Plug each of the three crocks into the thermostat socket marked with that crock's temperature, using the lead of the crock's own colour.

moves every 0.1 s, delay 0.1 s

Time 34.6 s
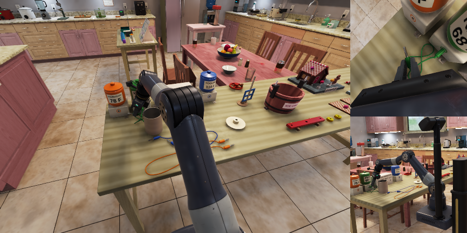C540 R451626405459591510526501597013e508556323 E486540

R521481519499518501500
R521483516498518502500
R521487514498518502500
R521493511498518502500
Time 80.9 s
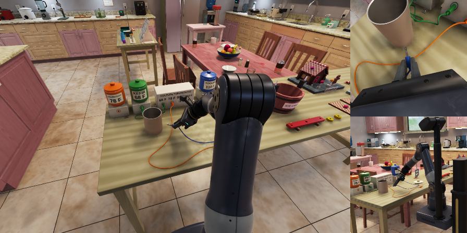C540 R503634391439576523536500593013e536540307 E486540

R510491524501519500500
R507492524501519500500
R506493523500519500500
R506493523500519500500
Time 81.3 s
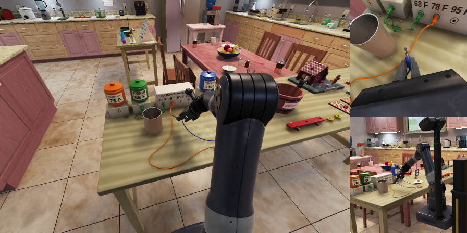C540 R508631401448576540562500579013e535540307 E486540

R506493523501518500500
R506494523501518501500
R506494523500519501500
R506494523500519500500
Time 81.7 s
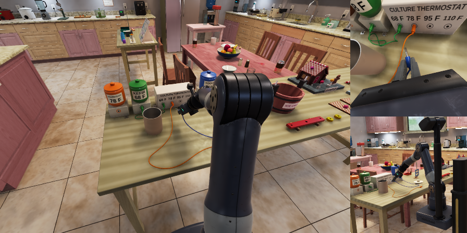C540 R510628411460575552579500561013e533540308 E486540

R506494522501518500500
R505495520501517500500
R505495517500514500500
R504496511500510500500
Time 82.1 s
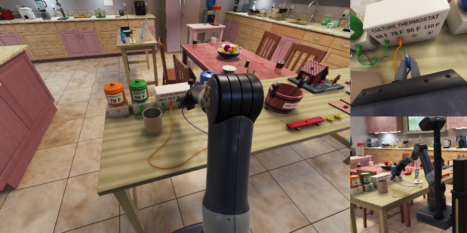C540 R512626421475575561593500538013e531542310 E486540

R502498506500507500500
R501499503
hold
hold
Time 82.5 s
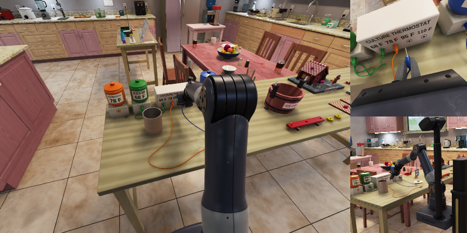C540 R513626425483576563596500527013e530543312 E486540

hold
hold
hold
R501499498
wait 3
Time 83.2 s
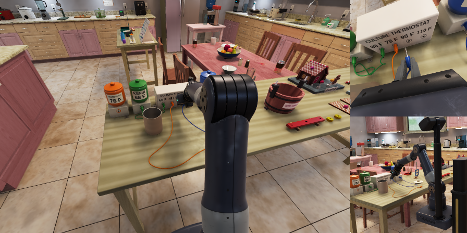C540 R513626424482576563596500527013e530543312 E486540

R504502502
R508506506
R515511512
R520514517
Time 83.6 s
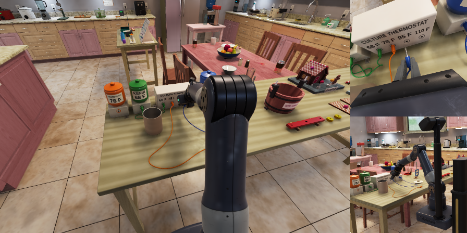C540 R517628427482576563596500527013e531545315 E486540

R522517519
R521517519501500501500
R518513516
R513509513
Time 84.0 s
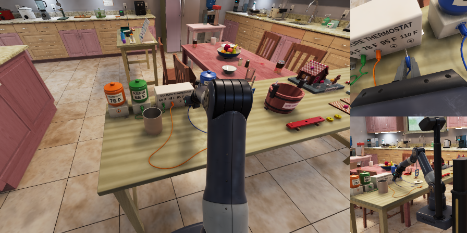C540 R526636435481575563596501528013e535552323 E486540

R506504510
R501502510
R498500510
R497499510
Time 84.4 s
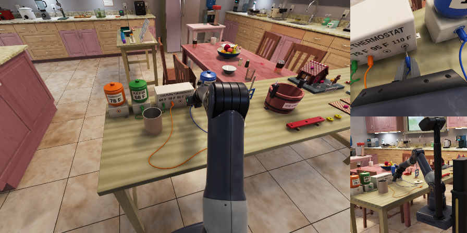C540 R527637440482575563596500527013e535555327 E486540

R497499511
R497499511
R498499507
R498499508
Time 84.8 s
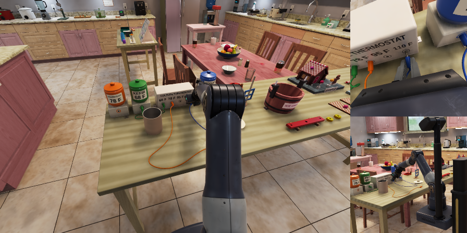C540 R526637444482576563596501528013e535558330 E486540

hold
hold
hold
R498501506502500500492
R497501509503500501500
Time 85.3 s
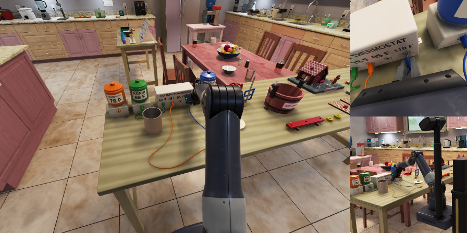C540 R526637445482576563596501528013e535558331 E486540

R496501513
R495501516503501501500
R495501516
R496501514
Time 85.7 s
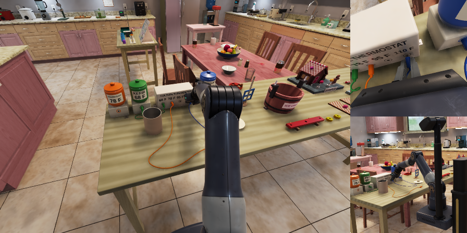C540 R525637448482575563596501527013e534561333 E486540

hold
R497502510503500500500
hold
hold
R498501507502500500500
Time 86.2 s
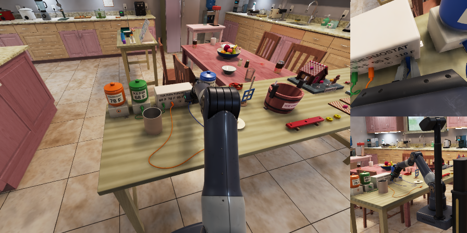C540 R524637449482576563596500527012e534561334 E486540

R499501504
R500501501501500500500
R500501498
R500501498
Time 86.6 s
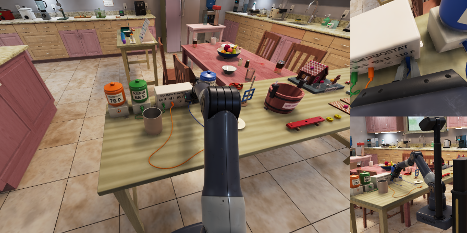C540 R525637448482575563596500527012e534561332 E486540

hold
hold
R500501498500500500515
hold
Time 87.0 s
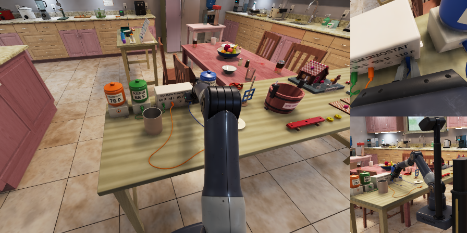C540 R525637447482575563596500527018e534560332 E486540

hold
hold
hold
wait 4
R500498500
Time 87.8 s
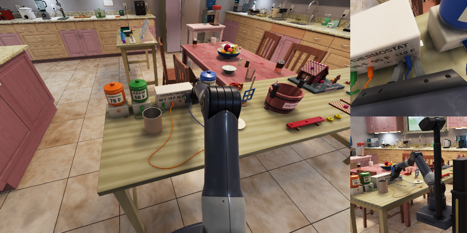C540 R525637447482575563596500527027e534560332 E486540

hold
hold
hold
R501495497
R502491495
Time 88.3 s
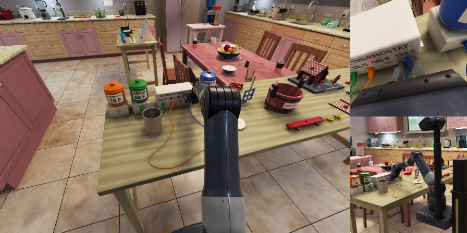C540 R525637447482575563596500527027e534560332 E486540

R504486492500502500500
R505485487499504500500
R508486480500508500500
R511489475500512500500
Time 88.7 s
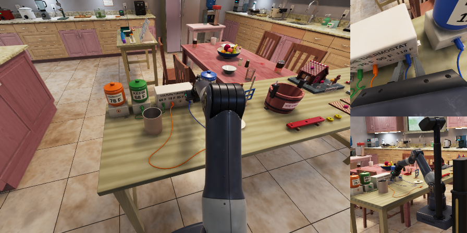C540 R527631442487576564598500520027e534554326 E486540

R513494470500514501500
R515499467500516501500
R516500465499518500500
R515500466499518500500
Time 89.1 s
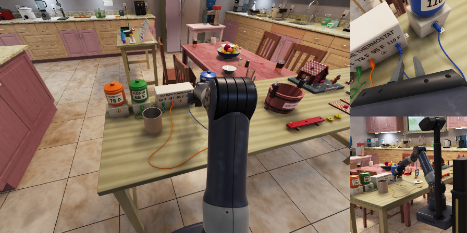C540 R533630430500576565600501500027e533547318 E486540

R516501465499519500500
R516501465499518500500
R516501465500518500500
R516501464500519501500
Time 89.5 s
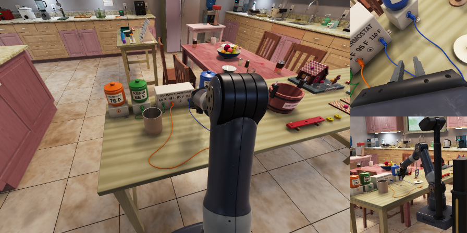C540 R541630413520576562595500469027e532539306 E486540

R516501464499519501500
R517501464499519500500
R516502465499518500500
R515502464499518501500
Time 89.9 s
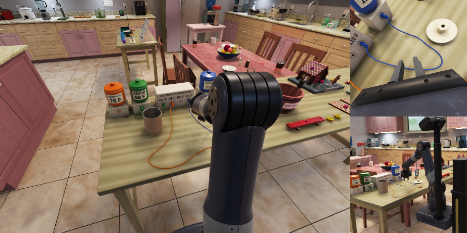C540 R548631397536577553583500444027e531535298 E486540

R515501464500518501500
R515501464500519500500
R515501464499519500500
R515501464499518501500
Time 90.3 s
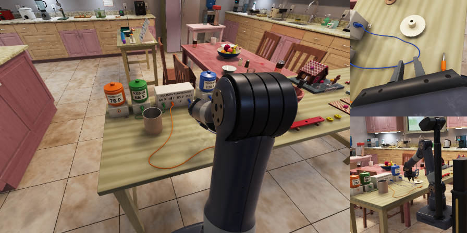C540 R554631381549577541564500423027e531533291 E486540

R515501464500518501500
R515502463500518500500
R513502467499516500500
R511501472499514501500
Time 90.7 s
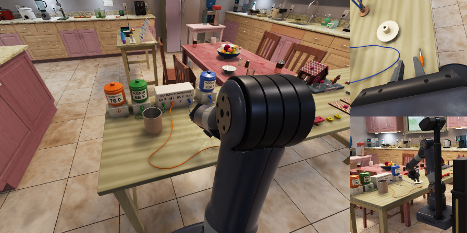C540 R560632366557578527542500409027e532531286 E486540

R508500481500510501500
R505501487500506500500
R502500494499503500500
hold
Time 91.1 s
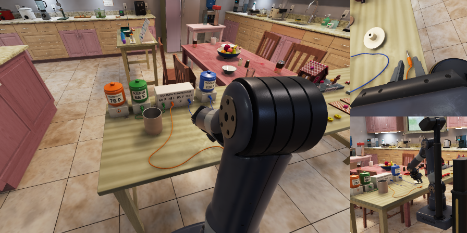C540 R563632360559578520532500405027e532531284 E486540

hold
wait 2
R500500500
R500501500
hold
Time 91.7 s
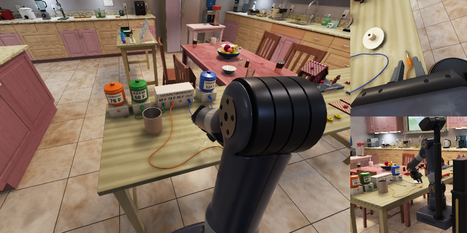C540 R563632360559578520532500405027e532531284 E486540

hold
R500500500
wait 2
R501503501
R502508501501499500500
R503515502501497499500
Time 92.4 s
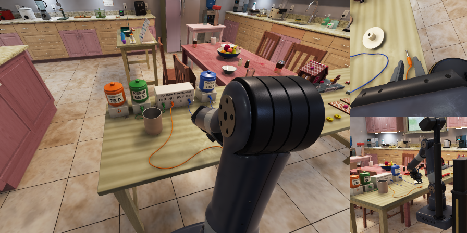C540 R563633360559578520532500405027e532531285 E486540

R504519503500496499500
R503519503500497500500
R503517503
R503514501
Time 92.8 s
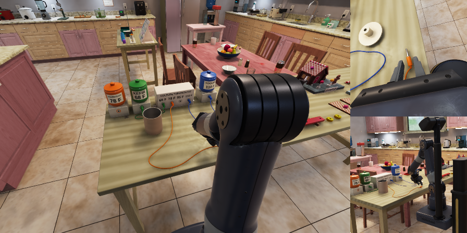C540 R564641362559578523536500407027e532533292 E486540

R503511500
R502507500
R501504500
R500502500
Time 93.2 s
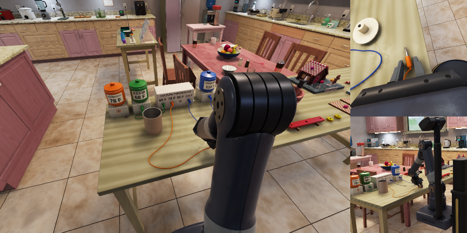C540 R565646362559578523536500407027e532534295 E486540

R500501500500500500495
hold
R500501501501499500495
hold
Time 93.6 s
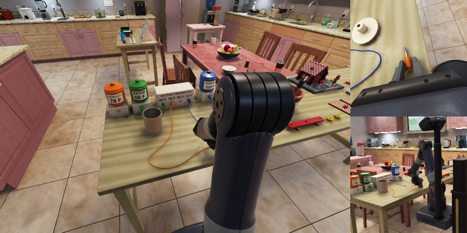C540 R565646362559577523536500407023e532534295 E486540

R500501502500500501495
hold
R500501502501500500496
hold
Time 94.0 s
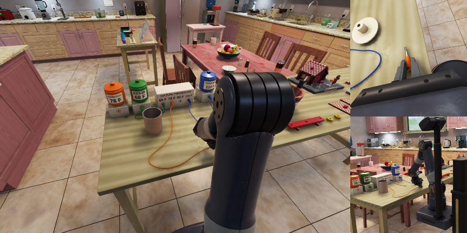C540 R565646362559577523536500407013e532534295 E486540

R500501500500500501496
hold
hold
R500497501
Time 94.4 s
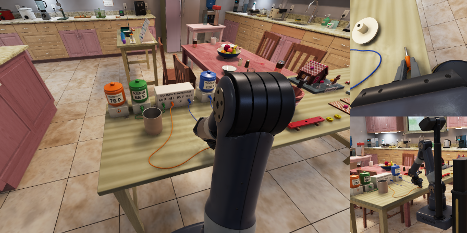C540 R565646362559577523536500407013e532534295 E486540

R499492501
R497485502500498500500
R494480505500496500500
R487479512500493500500
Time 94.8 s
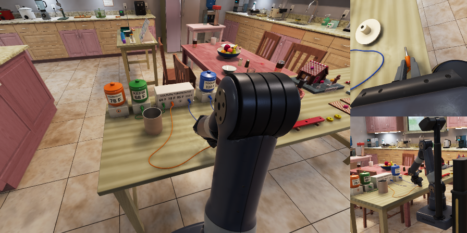C540 R564641363558578524538500408013e532533291 E486540

R479480519500490499500
R472484526500486499500
R468489530501483500500
R466491532501482500500
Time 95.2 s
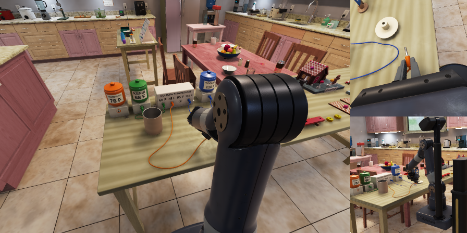C540 R554634372554577534554500416013e530532289 E486540

R465490532500481500500
R464490533500481500500
R464491532500481500500
R464491532500481500500
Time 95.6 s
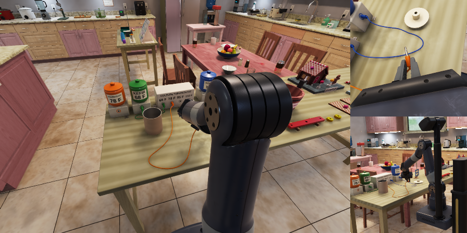C540 R538630387542577548575499434013e527534293 E486540

R464490531500482501500
R464490531500482501500
R464490531500481500500
R464490531500481500500
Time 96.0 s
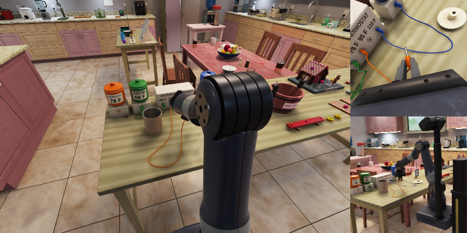C540 R522626400527578557591500458013e524536298 E486540

R464490531501481500500
R465490530501482500500
R464490529500482500500
R462489525500483500500
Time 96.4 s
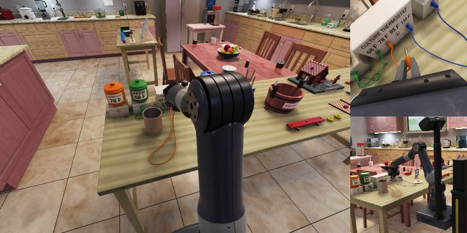C540 R506622414510578562599500484013e521540305 E486540

R461489520501484500500
R458487511501487500500
R456486502501491500500
R454487494501494499500
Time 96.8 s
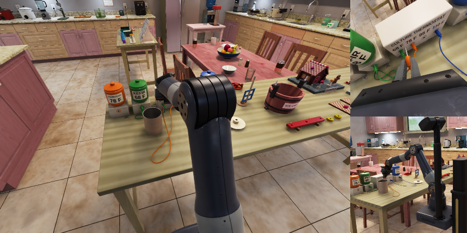C540 R487617421497577563600499506013e516543309 E486540

R453489490501495499500
R452493488500494500500
R452499486500494500500
R452508485500493500500
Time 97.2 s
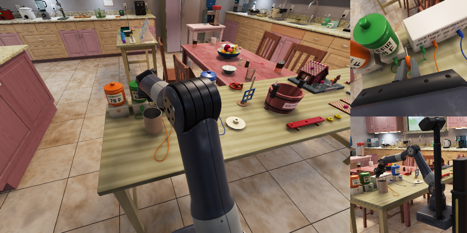C540 R466613417492577563599498515013e508545308 E486540

R454515485499493500500
R456521486499494501500
R459525487500495501500
R466526489500497501500
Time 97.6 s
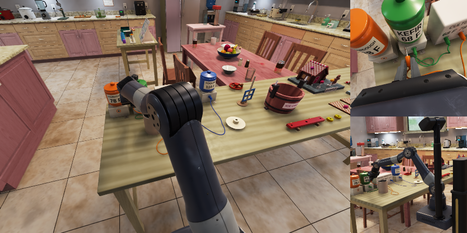C540 R446621411486577562597498524013e500549309 E486540

R473524491500498501500
R481518494500498501500
R489511496
R496504498
